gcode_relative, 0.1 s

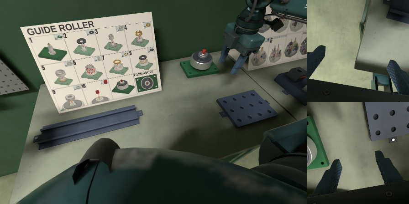R 423 -398 153, 0 0 -100, -100 0 0, 60. L 299 353 146, 0 0 -100, 0 -100 0, 110. Base. Head -17 52. Camera 101 -22 466, 59 -18 -78, -29 -96 0

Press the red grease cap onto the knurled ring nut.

M2
